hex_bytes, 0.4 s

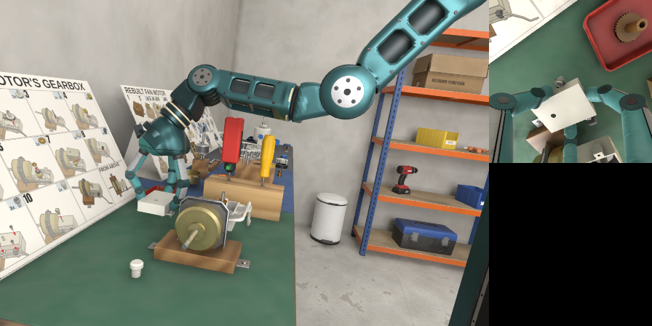R -143 218 623, 0 100 0, 93 0 37, 53, tips 0 -36 152, 26 15 151, -33 19 152. Camera 1077, 3 20 98, 99 -13 0

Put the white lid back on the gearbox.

69EA4F494800800800BD58008008008008008008008007F3
